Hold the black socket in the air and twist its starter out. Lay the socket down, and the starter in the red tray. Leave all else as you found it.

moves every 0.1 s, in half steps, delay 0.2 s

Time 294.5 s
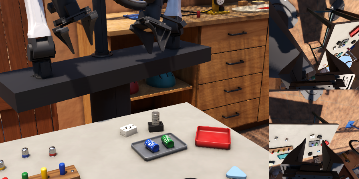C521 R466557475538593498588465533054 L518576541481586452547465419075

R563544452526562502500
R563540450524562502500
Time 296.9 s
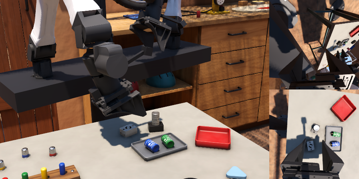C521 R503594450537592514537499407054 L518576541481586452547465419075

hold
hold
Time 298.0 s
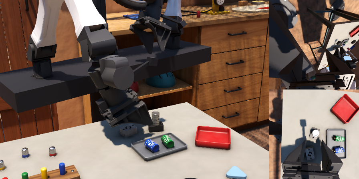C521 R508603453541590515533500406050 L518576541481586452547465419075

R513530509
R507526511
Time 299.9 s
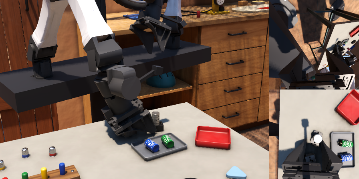C521 R509607454540590517533503406030 L518576541481586452547465419075

hold
hold
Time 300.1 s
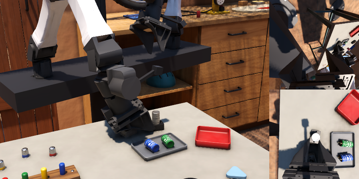C521 R509607454540590517533503406028 L518576541481586452547465419075

R498494506504498502500 L493496488501502508500
R495466514508496505500 L482488465505506522500
R496434524512490499500 L476476434505510538500
R506396530515484489500 L477462400505510552500
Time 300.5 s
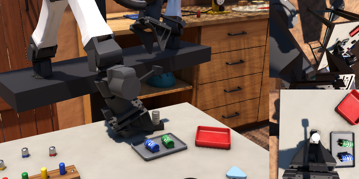C521 R509607455539590518533505406028 L518576540480586453548467419075

R518378531514476475500 L478450378502512562500
R530380532515470461500 L480448370500510566500
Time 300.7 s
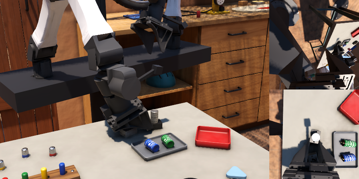C521 R508604457537590522535509407028 L518575534472585455552473419075

R534400534517466453500 L485448369500510568500
R529422540521464451500 L486450371500510568500
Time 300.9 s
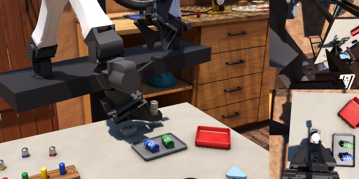C521 R510596458541587527540509409028 L519571525461580454556481419075

R523432544525464454500 L490450371500510568500
R521440543527464454500 L494450373500510568500
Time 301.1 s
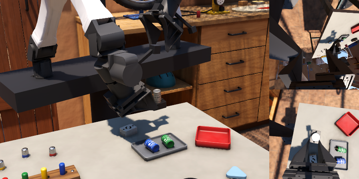C521 R512590461547582533548508413028 L520568515451574454558489419075

R519446545529466456500 L502448378501508570471
R517446545529468458500 L507446386503506570500
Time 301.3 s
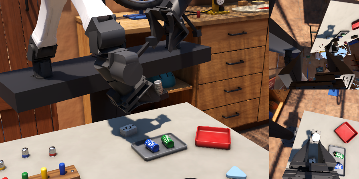C521 R514586463552576540556506417028 L521565504440565453559496419075

R517444543529470460500 L517442393503506570500
R519446539527472462500 L523440397504506568500
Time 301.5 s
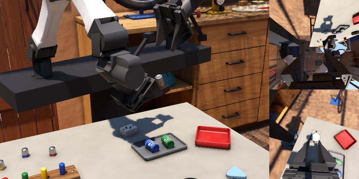C521 R515583466554568549562506422028 L523561494431555452558503419046

R520452535522474463500 L522452405500508560500
R518462533520478469500 L514474415499506548500
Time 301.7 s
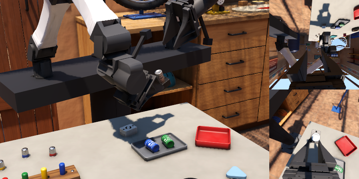C521 R516580468556561556568505426028 L526557485425544452558510419046

R516474531516482477500 L500500438500506534500
R514484525513488483500 L485520461501504520500
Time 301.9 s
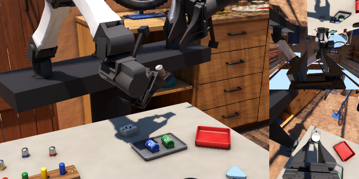C521 R518577469557555561572503430028 L529554478420535451556515418046

R511490517509492489500 L479524479
R509496509 L483516489502502506500
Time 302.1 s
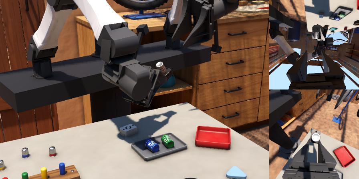C521 R518576471557552564574502433028 L528556474417530452554519418046

L484510497
R508500505504498496500 L484514501504504504500
